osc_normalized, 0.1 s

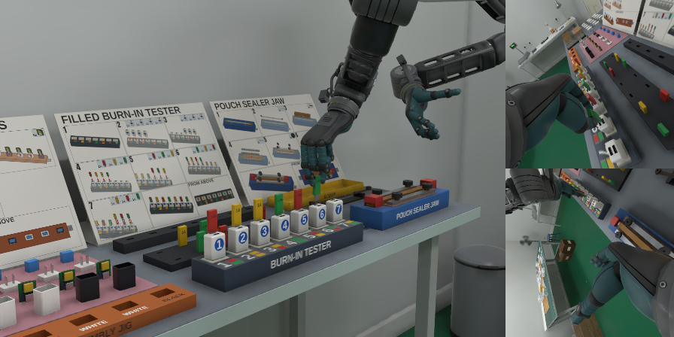R -13 -20 257, -84 54 2, 38 62 -68, 96, tips 15 -12 123, 21 106 124, 4 106 125, -13 107 122. L 197 316 139, 1 0 -100, -38 -93 0, 5, tips 15 -33 123, 16 -61 124, 7 -45 64, -10 -42 56. Base. Camera -150 1523 391, 37 -91 -18, -93 -37 0

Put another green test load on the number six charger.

[0.000, 0.000, 0.000, 0.000, 0.000, 0.000, -1.00, 0.000, 0.000, 0.000, 0.000, 0.000, 0.000, 0.000, 0.000, 0.000, 0.000, 0.000, 0.000, 0.006, 0.000, -0.022, 0.007, 0.002, 0.028, 1.00, 0.000, 0.000, 0.000, 0.000, 0.000, 0.000, 0.000, 0.000, 0.000, 0.000, 0.000, 0.000, 0.000, 0.000, 0.000]
